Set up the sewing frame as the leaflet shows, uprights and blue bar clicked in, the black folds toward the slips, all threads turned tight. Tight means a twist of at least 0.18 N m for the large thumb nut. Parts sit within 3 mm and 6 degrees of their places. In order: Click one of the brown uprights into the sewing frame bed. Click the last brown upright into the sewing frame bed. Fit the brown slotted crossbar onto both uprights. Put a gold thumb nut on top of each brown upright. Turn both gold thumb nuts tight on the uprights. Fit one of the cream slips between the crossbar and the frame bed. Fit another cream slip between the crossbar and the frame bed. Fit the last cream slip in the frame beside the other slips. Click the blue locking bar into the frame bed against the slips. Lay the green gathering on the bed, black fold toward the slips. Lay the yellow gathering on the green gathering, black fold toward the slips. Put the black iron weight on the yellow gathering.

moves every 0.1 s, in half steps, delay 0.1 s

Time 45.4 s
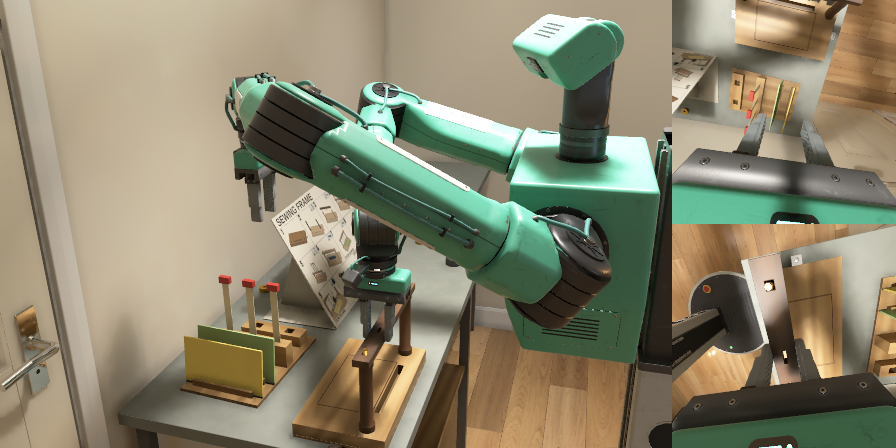C520 R511654520499600500406499533030e521567607 L462601545500600500467500406047e484542454

R502498501500500500500
hold
hold
hold
R503498499500500500517
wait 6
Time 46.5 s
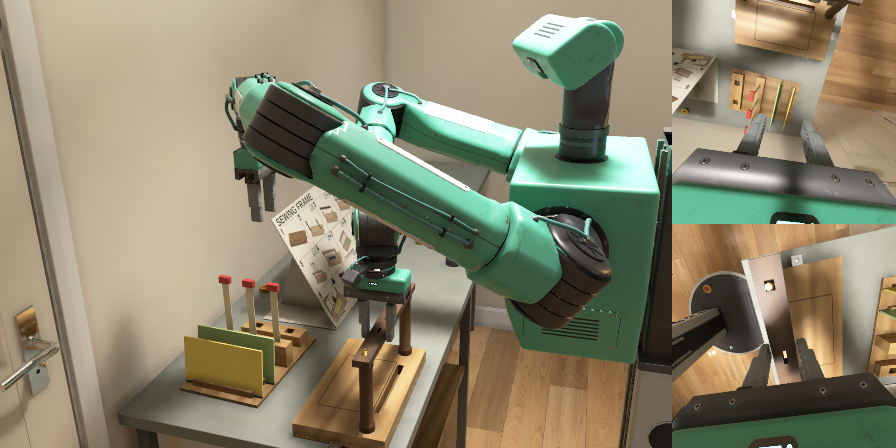C520 R511654520500600500406500533045e521567607 L461601545500600500467500406047e484542454

hold
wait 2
R502488501 L502484501
R504474502 L502466501
R504452502 L504450500
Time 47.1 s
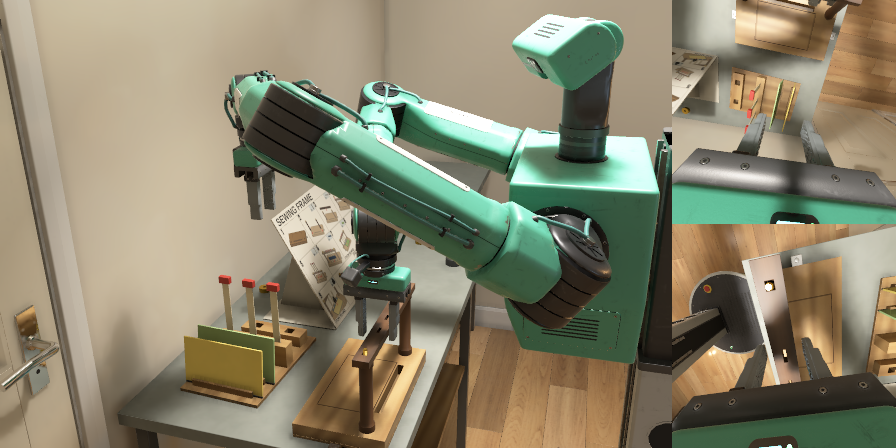C520 R510652520500600500406500533047e521566607 L461599545501600500467501406047e485541455

R504434500501500498500 L504446500
R503430499 L504456500
R502440501 L502472501e506490510
R502458501 L502488501
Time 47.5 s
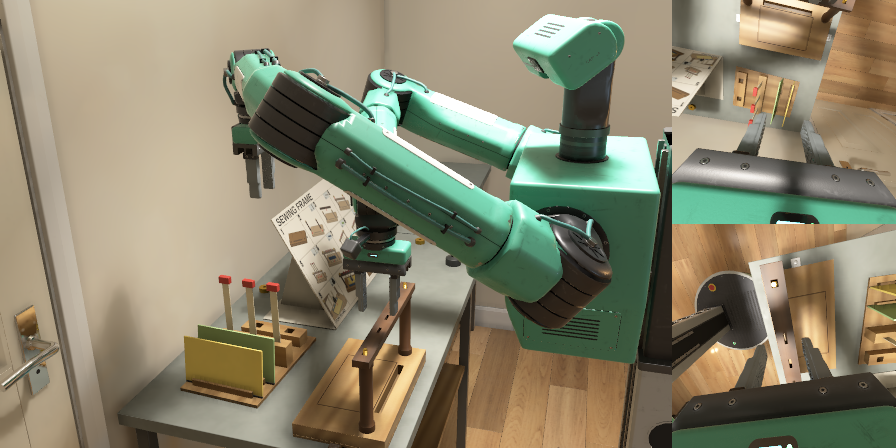C520 R511639520500600500406500533047e523560609 L462589545500600500467501406047e486538455

R502474501
R503488499
R503496499
hold
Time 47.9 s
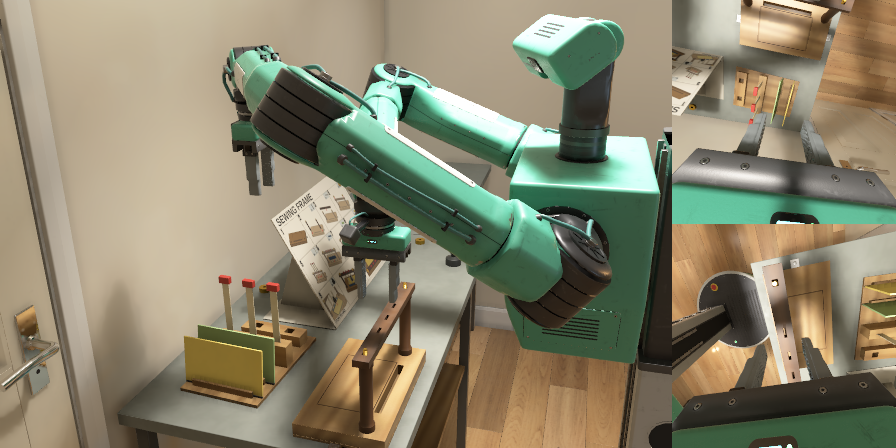C520 R511634520500600500406500534047e525557609 L462589545500600500467500406047e487537455

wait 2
L502498501 B500500499
B502497493
B506493480
B510488466
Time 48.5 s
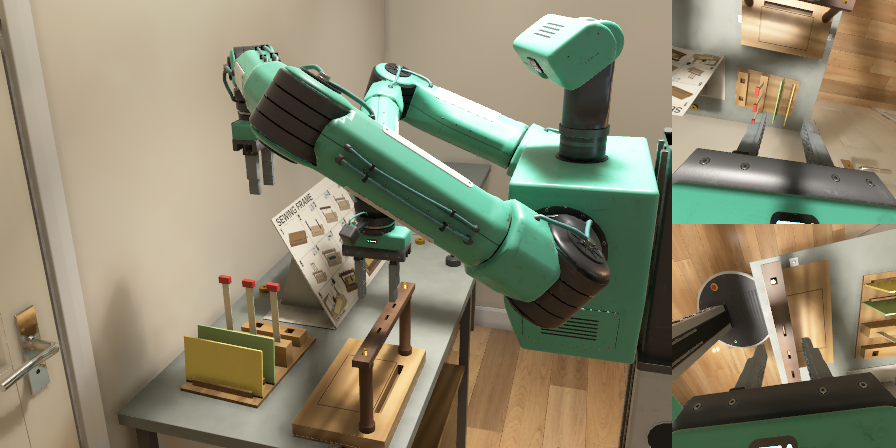C520 R511634521500600501406500535047e526557610 L462589548500600501465501406047e487537457

B514483453
B516479443
B518475434
B520473428
